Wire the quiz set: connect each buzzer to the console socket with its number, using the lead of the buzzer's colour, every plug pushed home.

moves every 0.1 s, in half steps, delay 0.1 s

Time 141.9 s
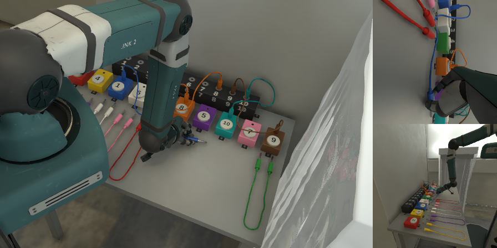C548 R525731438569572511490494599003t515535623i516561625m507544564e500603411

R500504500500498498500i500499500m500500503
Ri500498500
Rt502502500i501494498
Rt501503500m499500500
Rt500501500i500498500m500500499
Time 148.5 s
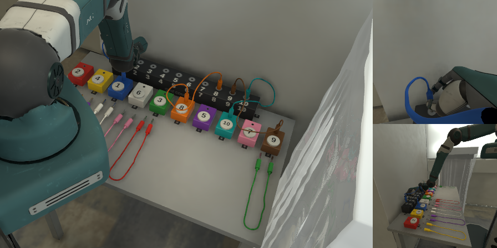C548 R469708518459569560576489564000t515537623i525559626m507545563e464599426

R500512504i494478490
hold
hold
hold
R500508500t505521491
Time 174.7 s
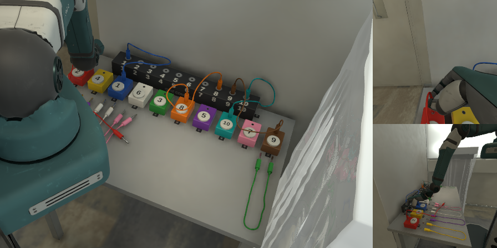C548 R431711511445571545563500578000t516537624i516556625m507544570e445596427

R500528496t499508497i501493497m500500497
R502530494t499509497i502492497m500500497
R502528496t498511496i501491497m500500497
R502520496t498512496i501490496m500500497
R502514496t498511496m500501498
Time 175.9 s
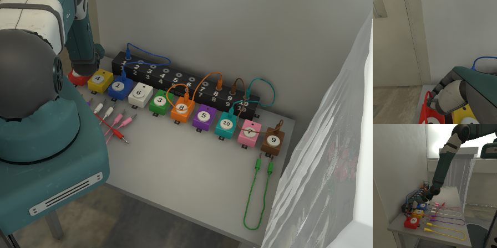C548 R431715511445570545563499577000t518537624i517555625m507545563e446601427

R504498494t498491501i499510501m500498510
R513486485500502500500t498490501i498510501
R523468477500504500500t499494501
R528448461500504500500t499498500i499502500
R527438445498502498500
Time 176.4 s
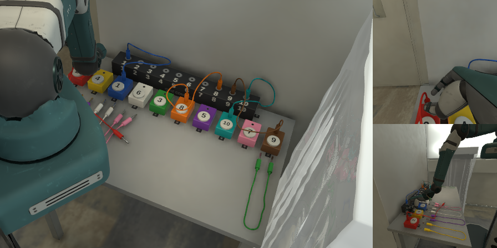C548 R433711508446571546564500577012t515528625i515566625m507543573e447595428

R526450421496498490500t500501500i500499500
R527470399493492482500
R537486392489490477500
R547498392487488473500
R553504393484486469500
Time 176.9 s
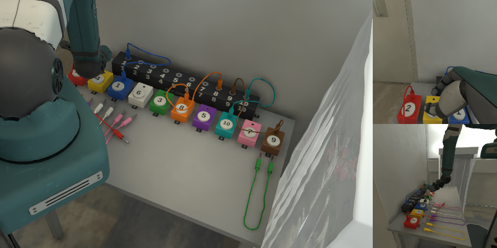C548 R443701485454579541562496578011t515528625i515565625m507543574e452575428

R555504393482486469500
R557504393483486471500
R557506395483486471500
R555512397483490475500
R553520403485494479500
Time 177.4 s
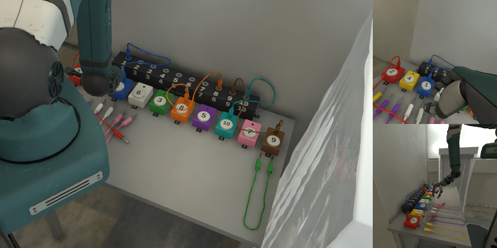C548 R459702456474594524550492586011t515528625i515565625m507543574e462569426

R542540422487496485500
R527558449492498490500
R515558475
R507548490498500498500
R504528496
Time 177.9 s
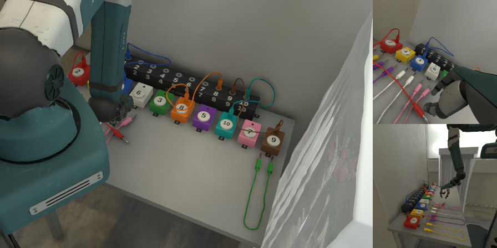C548 R468714439485598514546494589011t515528625i515565625m507543574e471579426

hold
hold
hold
R496518504498498500500
R492538508
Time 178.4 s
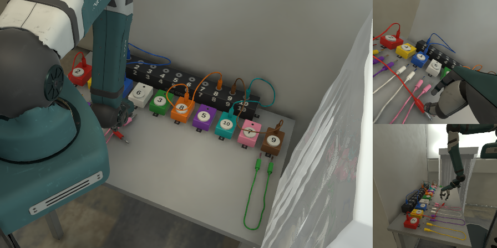C548 R469717438485598514546494589011t515528625i515565625m507543574e472583426

R492548508500498500500
R494550506500498500500
R496542502
R500530500
R500516500
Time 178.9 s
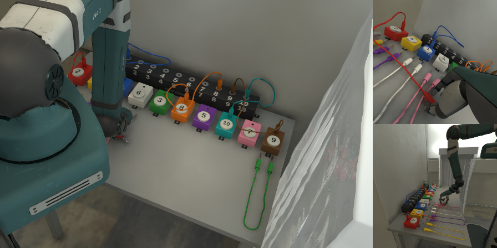C548 R467729440485598513544495590011t515528625i515565625m507543574e470593426

hold
Rt500499500
hold
R500504502500496498500t500499500i500499500
R498502502495482486500t501504499i501495499
R498500502491466476500t501510498i502490498m500500497
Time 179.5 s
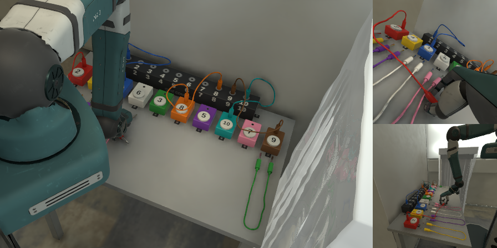C548 R467730440485598512543495590011t515529624i515565625m507543574e470595426

R496500502491458470500t500516496i502485496
R494500502494456468500i502488496m500500497
R494500500496458468500t501511497m500500497
R494500500498458468500t501508498i501491497m500500497
R494502498500458468500t501506498i500494498m500500497
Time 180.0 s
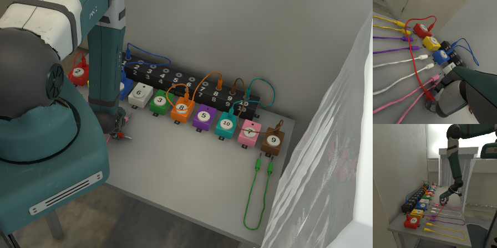C548 R467730440509599505507495600003t515534623i516560624m507543570e467593427

R494502498502460468500t501504499i500496499m500500497
R494502496506464468500t501502500i501498500m500500497
R494504496508466470500t500501500i500499500m500501498
R496504494510468469500t500500501i500499500m500501500
R496506496512470469500t500499500m500500502
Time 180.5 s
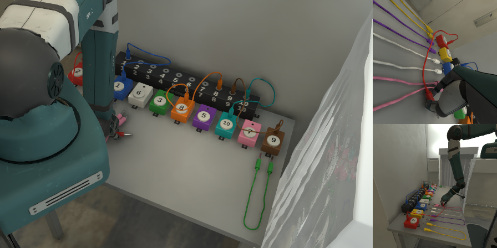C548 R466730440535592516470495595004t516534624i516561625m507544566e463596427

R496506496513472471500t500498500i500500499m499499503
R498506496515476471500m499499504
R498508496517478473500i500501500
R496508494517480475500t501501500i500498500m500500503
R498506496511488483500t502504499i501493499m500501500
